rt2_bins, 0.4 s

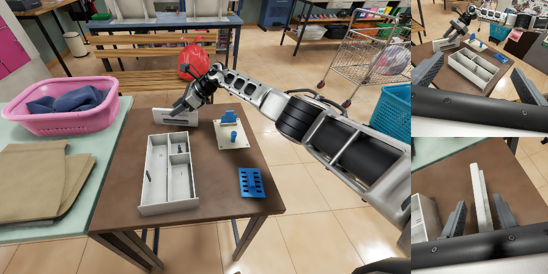R 655 -35 875, 25 71 -66, 94 -34 0, 44. L 323 254 1082, 43 -87 -24, -89 -45 0, 110. Base. Head -14 45. Camera 119 -20 1255, 69 -17 -71, -24 -97 0

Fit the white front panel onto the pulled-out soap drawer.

0 128 128 128 128 128 126 255 128 128 128 128 128 128 0 128 128 128 128 128
